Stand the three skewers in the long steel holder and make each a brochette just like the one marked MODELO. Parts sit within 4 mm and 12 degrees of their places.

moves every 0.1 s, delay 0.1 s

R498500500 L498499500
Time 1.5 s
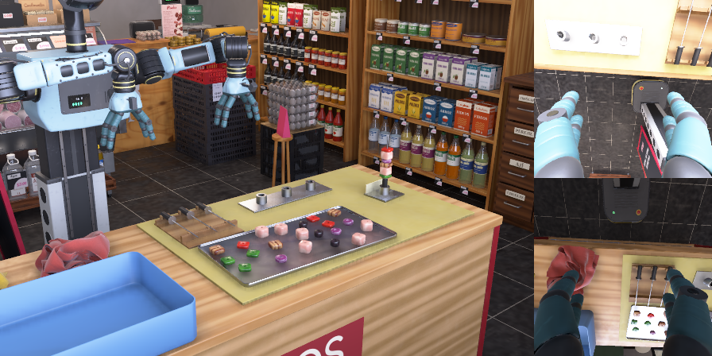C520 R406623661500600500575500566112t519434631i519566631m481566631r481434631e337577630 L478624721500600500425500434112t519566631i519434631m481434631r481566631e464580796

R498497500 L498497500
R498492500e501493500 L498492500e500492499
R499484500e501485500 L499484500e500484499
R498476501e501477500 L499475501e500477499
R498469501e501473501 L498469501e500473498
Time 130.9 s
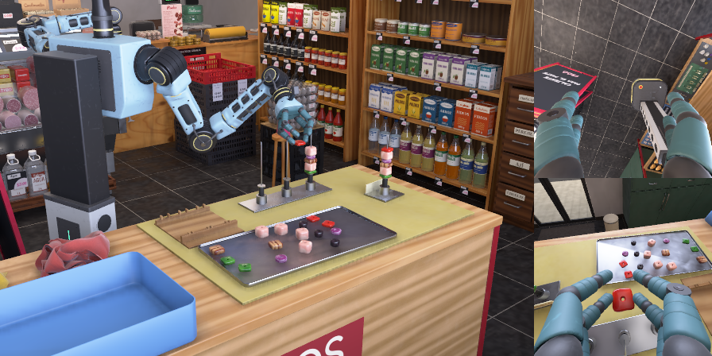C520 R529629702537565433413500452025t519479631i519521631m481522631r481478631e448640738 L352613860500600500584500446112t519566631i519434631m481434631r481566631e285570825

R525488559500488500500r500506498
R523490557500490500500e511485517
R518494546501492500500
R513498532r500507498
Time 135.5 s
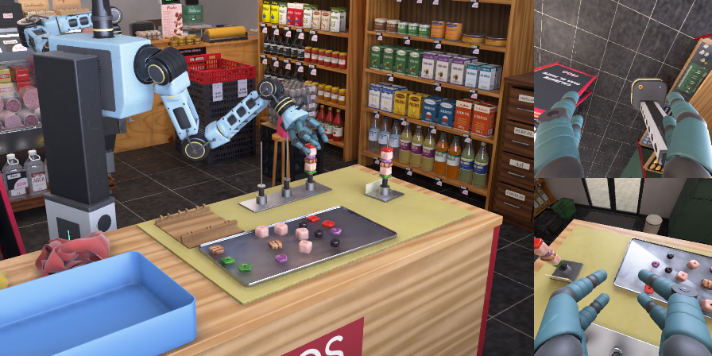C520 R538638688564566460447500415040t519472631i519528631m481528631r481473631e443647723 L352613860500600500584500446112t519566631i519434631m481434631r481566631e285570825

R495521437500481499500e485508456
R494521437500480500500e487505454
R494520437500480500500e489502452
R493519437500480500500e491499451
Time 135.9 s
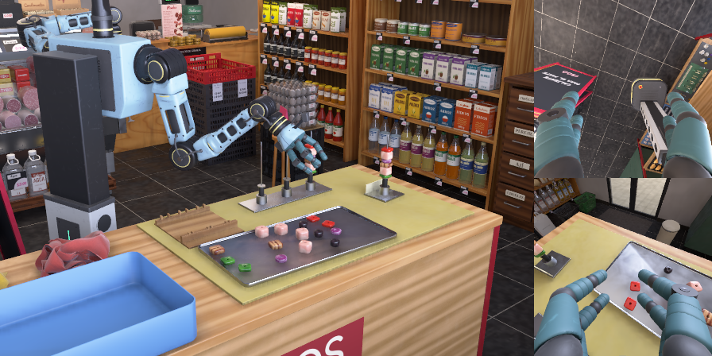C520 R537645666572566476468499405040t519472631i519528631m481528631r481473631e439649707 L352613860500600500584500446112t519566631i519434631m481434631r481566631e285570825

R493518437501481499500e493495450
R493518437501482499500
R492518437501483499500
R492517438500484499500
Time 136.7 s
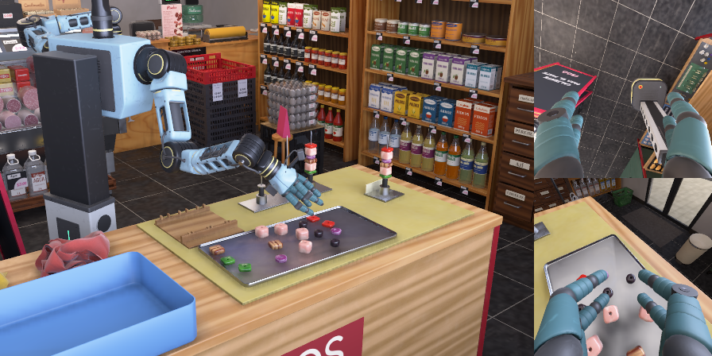C520 R533657625576565505506501400040t519472631i519528631m481528631r481473631e439640675 L352613860500600500584500446112t519566631i519434631m481434631r481566631e285570825

R497508485
R498505493
hold
hold
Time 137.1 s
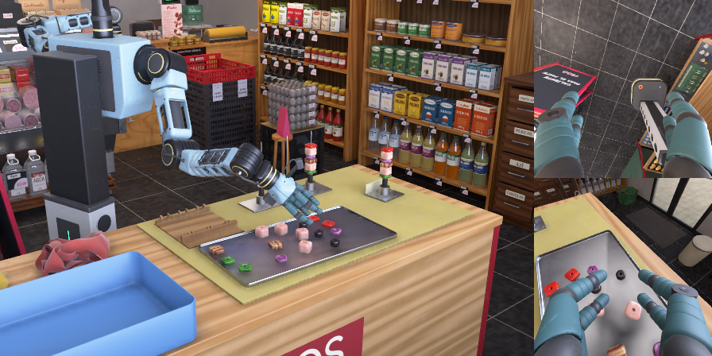C520 R532660621576565507509501400040t519472631i519528631m481528631r481473631e440638673 L352613860500600500584500446112t519566631i519434631m481434631r481566631e285570825

hold
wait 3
R499499501
hold
hold
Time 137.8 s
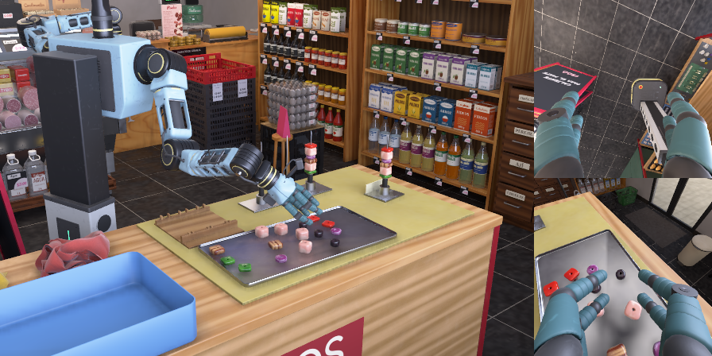C520 R532660621576565507509500400040t519472631i519528631m481528631r481473631e440638673 L352613860500600500584500446112t519566631i519434631m481434631r481566631e285570825

hold
B499500500
B493503500
B481508500
B468514499
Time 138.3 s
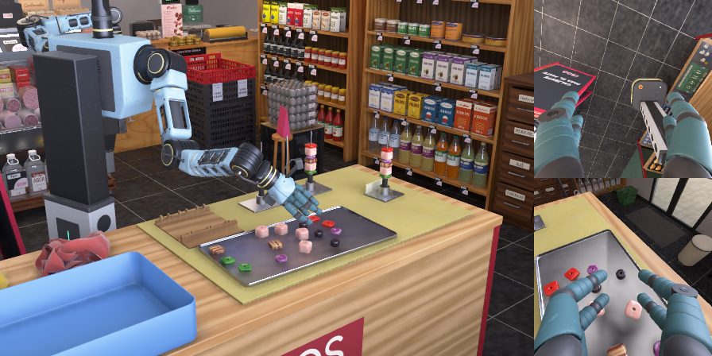C520 R531660621575565507509500400040t519472631i519528631m481528631r481473631e437638671 L351613859500600499584500446112t519566631i519434631m481434631r481566631e282570823

B456518499
B448522499
B444523500
B445523499
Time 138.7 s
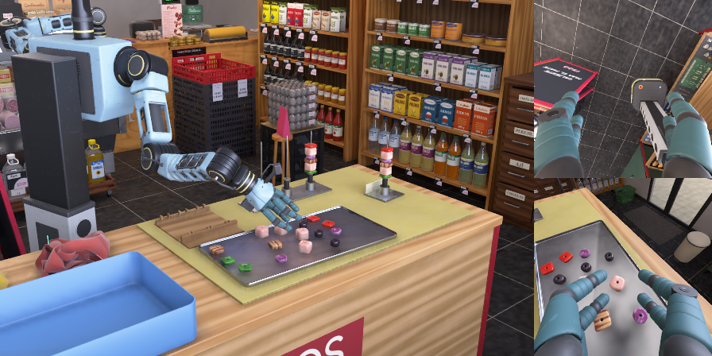C520 R512660607576565507508501400040t519472631i519528631m481528631r481473631e418638657 L333613846500600500584500446112t519566631i519434631m481434631r481566631e263570810

B449521499
B456519499
B466514500
B479509500
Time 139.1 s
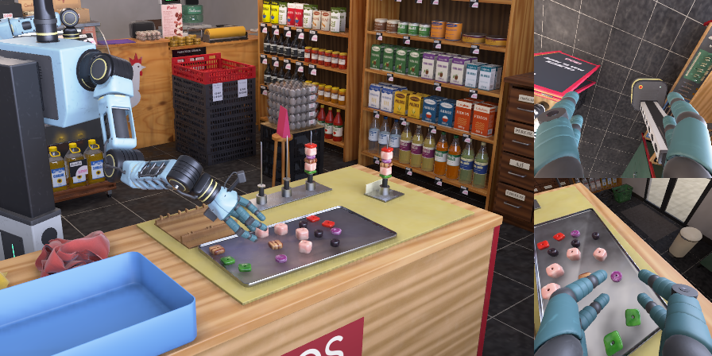C520 R493659594576565507508501400040t519472631i519528631m481528631r481473631e401638645 L314613833500600500584500446112t519566631i519434631m481434631r481566631e246570798

B492504500
hold
hold
hold
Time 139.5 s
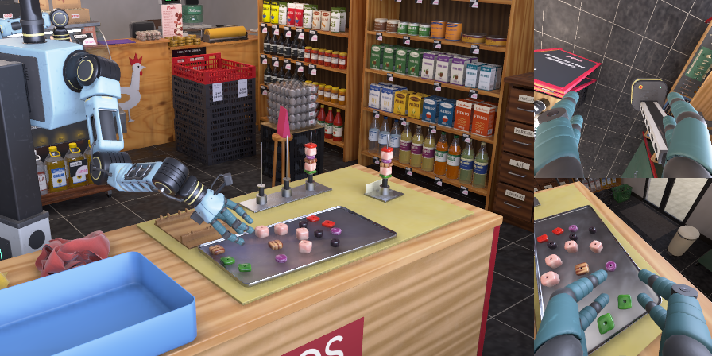C520 R490660592576565507508500400040t519472631i519528631m481528631r481473631e399638644 L312613832500600500584500446112t519566631i519434631m481434631r481566631e245570797

hold
hold
hold
hold
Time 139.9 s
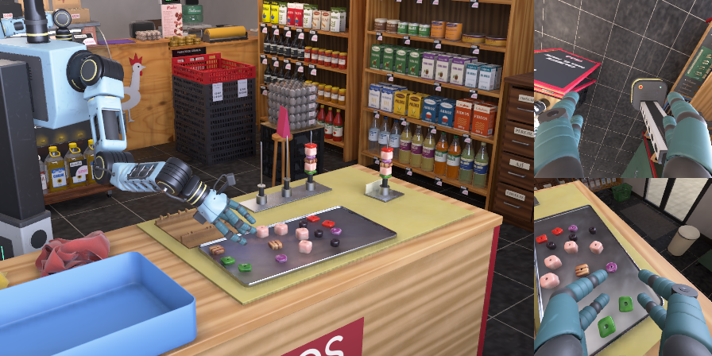C520 R490660592576565507508501400040t519472631i519528631m481528631r481473631e399638644 L311613832500600500584500446112t519566631i519434631m481434631r481566631e244570797

hold
R502507499
R502514497499501500500
R502526496
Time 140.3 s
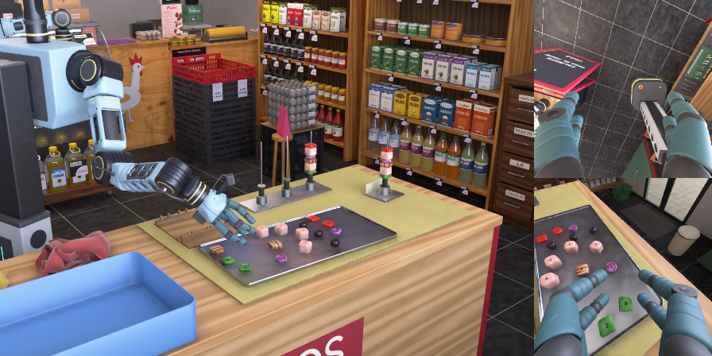C520 R491661592576565507508500400040t519472631i519528631m481528631r481473631e399638644 L312613832500600500584500446112t519566631i519434631m481434631r481566631e244570797

R501535497
R501540498
R500537499
R500529500
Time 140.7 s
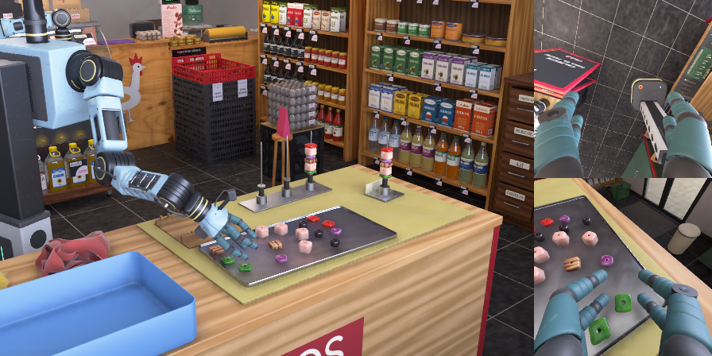C520 R492673591576565506508500400040t519472631i519528631m481528631r481473631e400639646 L312613832500600500584500446112t519566631i519434631m481434631r481566631e244570797

R499520500
R499511500
hold
hold
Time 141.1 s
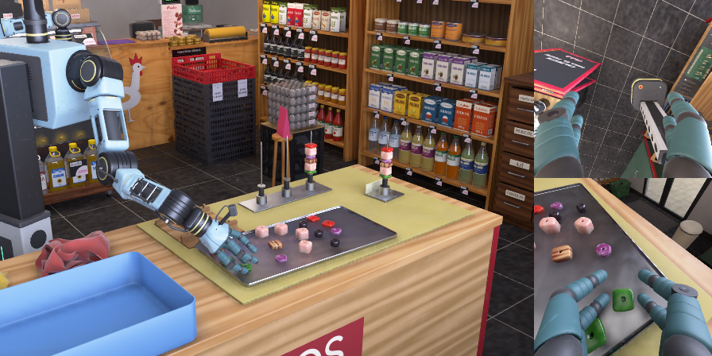C520 R492679591576565505508500400040t519472631i519528631m481528631r481472631e401639646 L312613832500600500584500446112t519566631i519434631m481434631r481566631e244570797

hold
Rr500499501
Rt500505500i500495500m500495500r500504501
hold
Rt500505500i500495500r500505500
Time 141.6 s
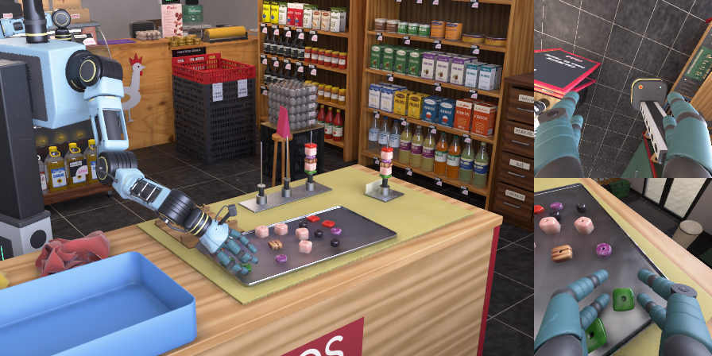C520 R491679591576565506507500400033t519475631i519525631m481525631r481473631e401639646 L311613832500600500584500446112t519566631i519434631m481434631r481566631e244570797

Rt500501500i500499500r500503500
Rt500504499i500495499m500495499r500507498
Rt500506498i500492498m500492498r500511497
Ri500492498m500492498
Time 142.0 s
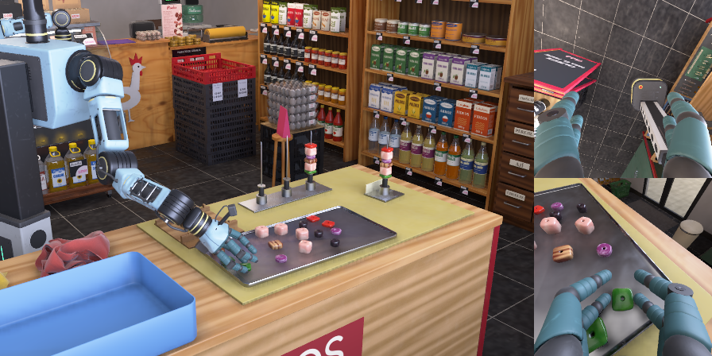C520 R491679591576565506507500400023t519480630i519520630m481522630r481477631e401639646 L311613832500600500584500446112t519566631i519434631m481434631r481566631e244570797

Rt500504499i500494498m500493498r500509498
R500500499i500497499
R500492499t500496502i500506502m500500501r500502501
R500482501
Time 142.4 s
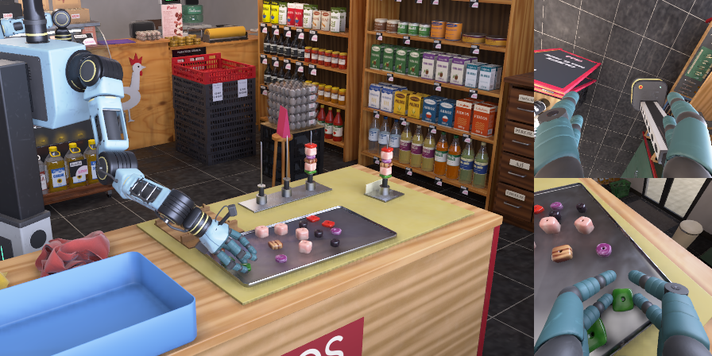C520 R491679591576565505507500400017t519483630i519516629m481522631r481478631e401639646 L312613832500600500584500446112t519566631i519434631m481434631r481566631e244570797

R503473508501501500500m500499501r500502501
R507469518501503500500r500503500
R513469533500506500500m500497500
R517471545500508500500
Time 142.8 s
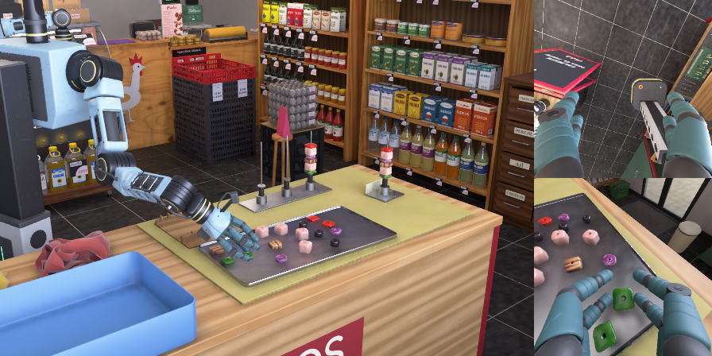C520 R494669596576565503504500400026t519479631i519521631m481523632r481478632e399641649 L312613832500600500584500446112t519566631i519434631m481434631r481566631e244570797

R520472554500509499500m500496499
R520474557500510499500r500503499
R519475558500511499500
R519476558501512500500m500496499r500504499
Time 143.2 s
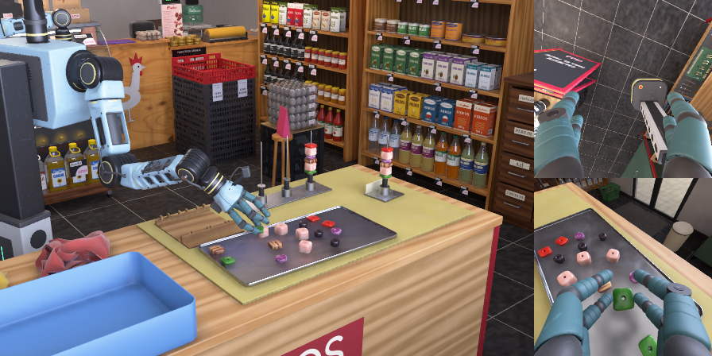C520 R500660616576565493492499400026t519479631i519521631m481523632r481478632e399646661 L312613832500600500584500446112t519566631i519434631m481434631r481566631e244570797

R518476559501512500500
R517476559501513500500m500495498
R516477559500513500500
R516477559500514500500r500505499
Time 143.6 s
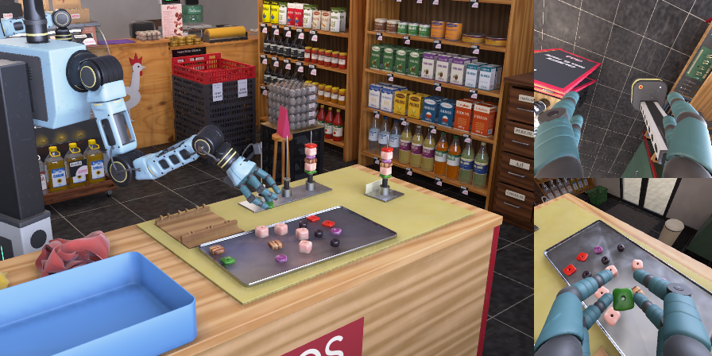C520 R506652637573565482476500403026t519479631i519521631m481522631r481478632e403648676 L312613832500600500584500446112t519566631i519434631m481434631r481566631e244570797

R515477559500514499500
R514476559500514499500m500495499r500505498
R513476559500514500500
R513476559500514500500
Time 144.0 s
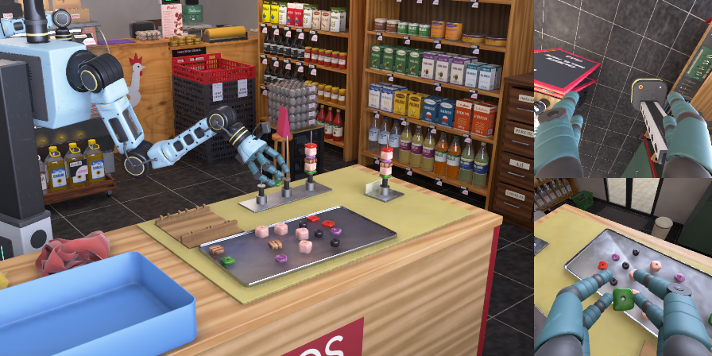C520 R511644657570565470460500408026t519479631i519521631m481522631r481478631e409645692 L312613832500600500584500446112t519566631i519434631m481434631r481566631e244570797

R513477559500513500500m500494499e518484537
R512477560500513500500r500505499e517482534
R511477560500513500500m500494498r500506499e518480532
R510477560500512500500
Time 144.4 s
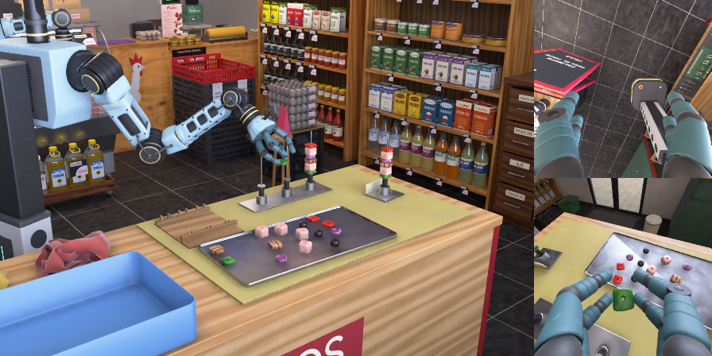C520 R515636679563565459445500416026t519479631i519521631m481522631r481478631e415639704 L312613832500600500584500446112t519566631i519434631m481434631r481566631e244570797

R509478560500511500500m500494498
R508478560500510500500
R507480557500509500500
R506483553500508499500m500493499r500507498
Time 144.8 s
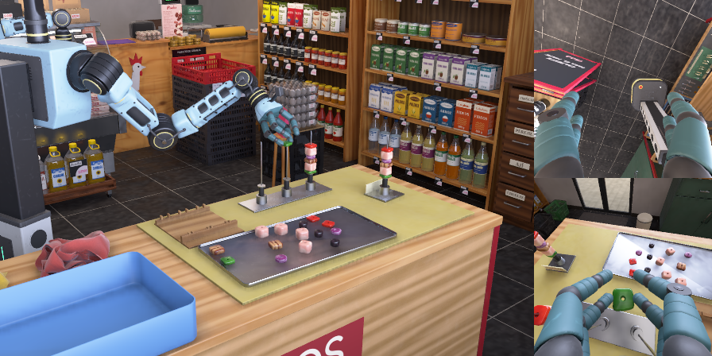C520 R518629700557565450435499424026t519479631i519521631m481522631r481478631e421630715 L312613832500600500584500446112t519566631i519434631m481434631r481566631e244570797

R504489541500506499500
R502495528500504500500
R501499515m500493498
hold
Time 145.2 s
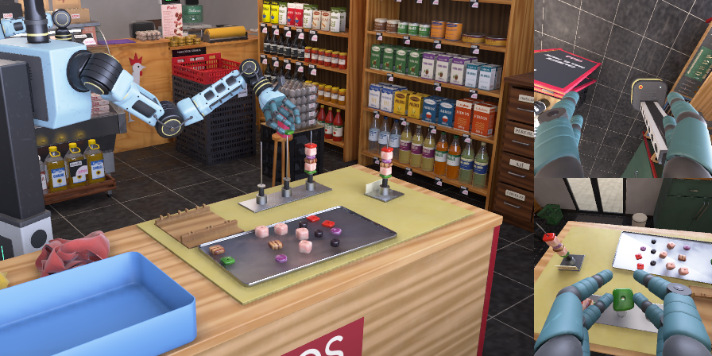C520 R519626712554565446430499428026t519479631i519521631m481522632r481478631e423623720 L312613832500600500584500446112t519566631i519434631m481434631r481566631e244570797

R500501502r500507498
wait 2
Rr500508498
hold
Rm500492497
hold
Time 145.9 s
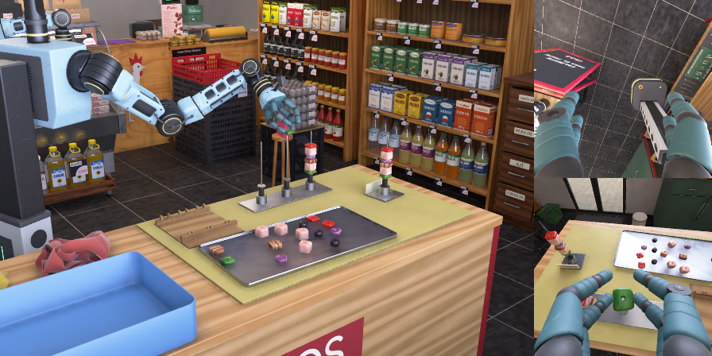C520 R519626713554565447430499428026t519479631i519521631m481522631r481478631e423623721 L312613832500600500584500446112t519566631i519434631m481434631r481566631e244570797

R500499498
R500499497
hold
R499500498
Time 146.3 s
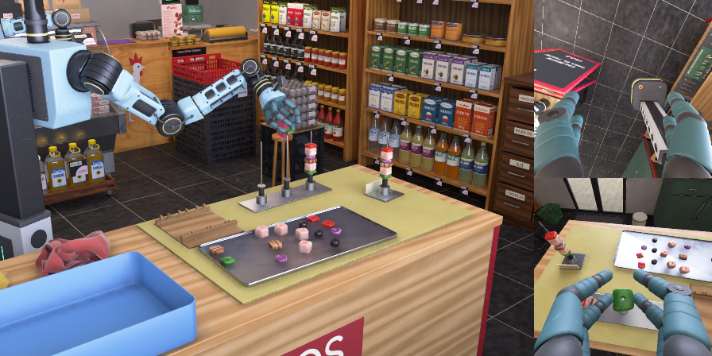C520 R519626712554565447430499428026t519479631i519521631m481521631r481478631e424623721 L312613832500600500584500446112t519566631i519434631m481434631r481566631e244570797

Rm500492498
Rr500509498
hold
R499502499501501500500
R499506499501504499500
R498511500r500509497
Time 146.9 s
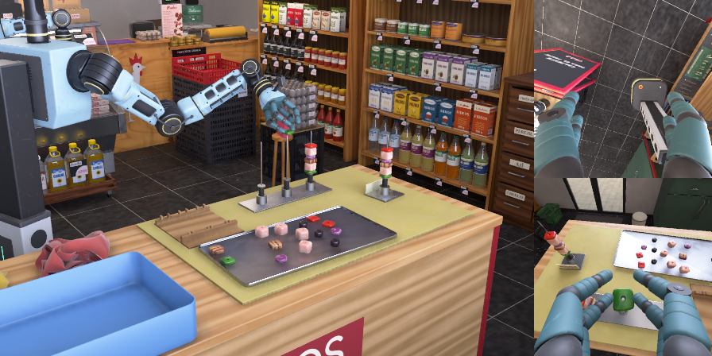C520 R519627712554565446429500429026t519479631i519521631m481522631r481479631e423623721 L312613832500600500584500446112t519566631i519434631m481434631r481566631e244570797

R499515500500503500500
R499521499500502500500m500491498
R499529499
R499541499
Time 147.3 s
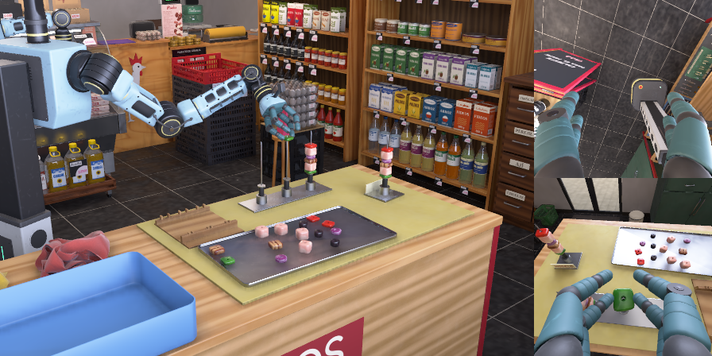C520 R519634713552565445427500431026t519479631i519521631m481522631r481479631e422625720 L312613832500600500584500446112t519566631i519434631m481434631r481566631e244570797

R500553499
R500560499
R499562499m500490497
R499554499r500508498
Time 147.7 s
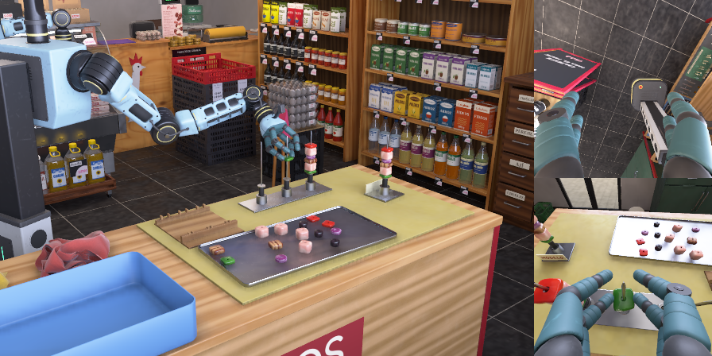C520 R519654713552565444427500432026t519479631i519521631m481522631r481479631e420630716 L312613832500600500584500446112t519566631i519434631m481434631r481566631e244570797

R499540499
R499523499
R499511499m500490497
Rm500489497
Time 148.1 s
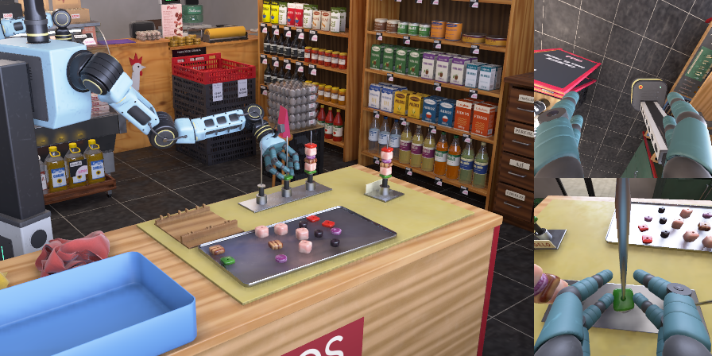C520 R519664713552565444427500432026t519479631i519521631m481522631r481479631e419632714 L312613832500600500584500446112t519566631i519434631m481434631r481566631e244570797

hold
hold
hold
Rt500493500i500507500m500498498r500501498
Rm500499498r500499498
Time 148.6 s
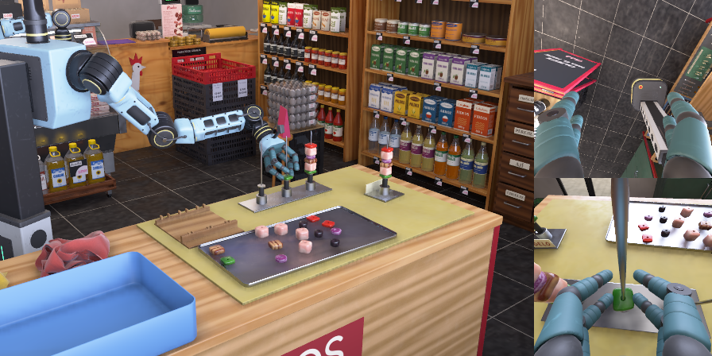C520 R519664713552565445427500432026t519479631i519521631m481521631r481478631e419632714 L311613832500600500584500446112t519566631i519434631m481434631r481566631e244570797

Rm500500499r500499499
Rm500501500r500499499
Rm500502500r500498500
Rm500503500r500498500
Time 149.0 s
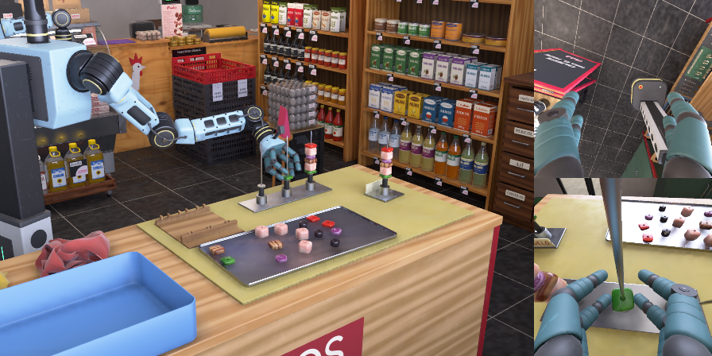C520 R519665713552565445427500432039t519472631i519528631m481523630r481476630e419632714 L312613832500600500584500446112t519566631i519434631m481434631r481566631e244570797

R499494499m500504501r500497501
R500484499m500504501r500497501
R500469499
R500454499
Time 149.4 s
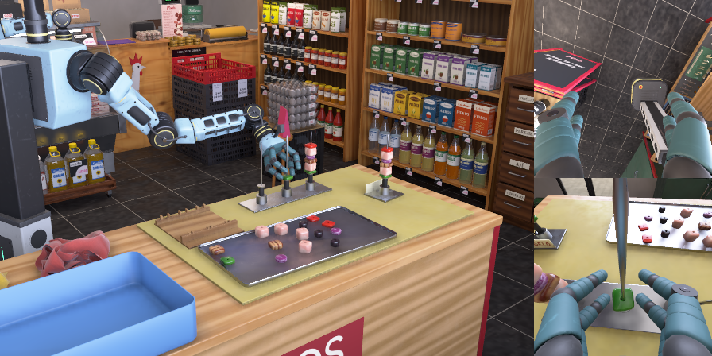C520 R519662713552565445427500431040t519472631i519528631m481527631r481473631e419631715 L312613832500600500584500446112t519566631i519434631m481434631r481566631e244570797

R500442499499500501500
R500437499m500501500
R500442497
R501452494500500500500
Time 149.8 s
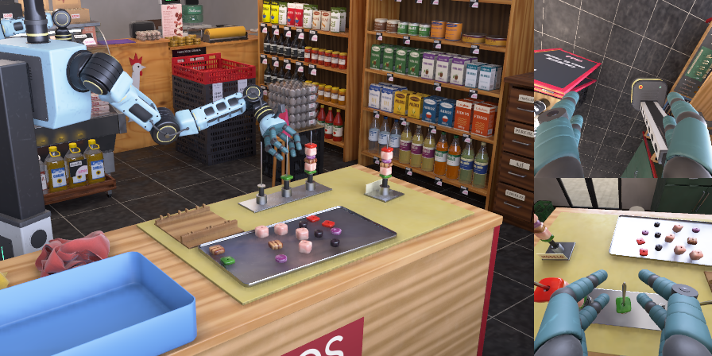C520 R519642713552565444427499431040t519472631i519528631m481528631r481473631e421627719 L312613832500600500584500446112t519566631i519434631m481434631r481566631e244570797

R505468485500499500500
R510485472501497500500
R515501458501495500500
R517512447501493501500
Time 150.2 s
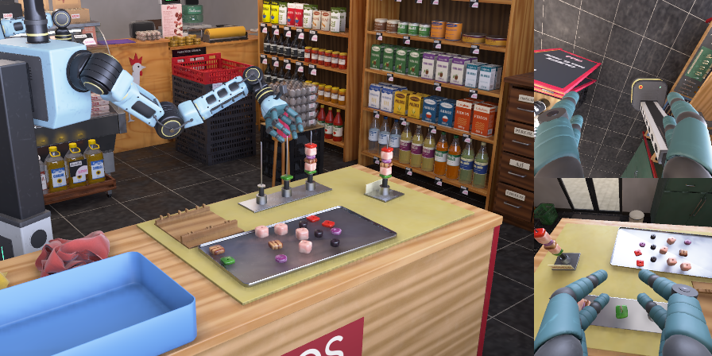C520 R521632707553566446429500430040t519472631i519528631m481528631r481472631e424626717 L312613832500600500584500446112t519566631i519434631m481434631r481566631e244570797

R517518440501492501500
R516521438501491501500
R514522437501490501500
R512522437501490501500e504513466
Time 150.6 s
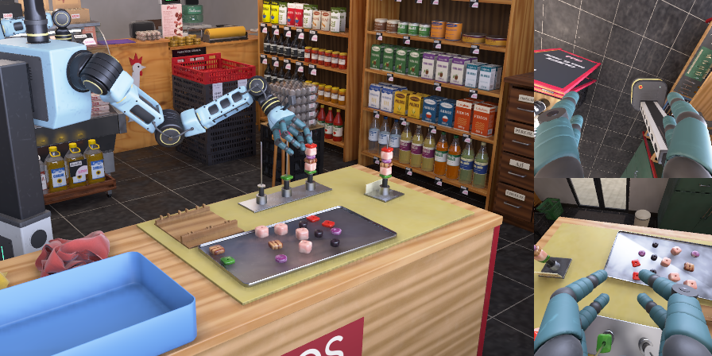C520 R528639687557567452436499423040t519472631i519528631m481528631r481472631e426631708 L312613832500600500584500446112t519566631i519434631m481434631r481566631e244570797

R509522437502490502500e503512464
R507522436502489502500
R506523436502489502500
R505523436501489501500
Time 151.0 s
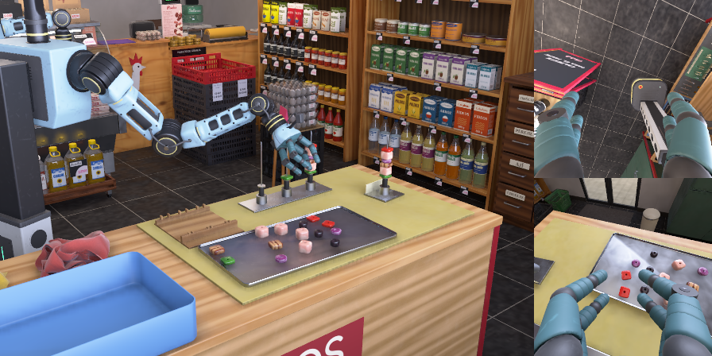C520 R532647666560570461447499415040t519472631i519528631m481528631r481472631e427634695 L312613832500600500584500446112t519566631i519434631m481434631r481566631e244570797

R503523437501489501500
R501523437501489502500
R499523437501490502500
R497523436501490502500
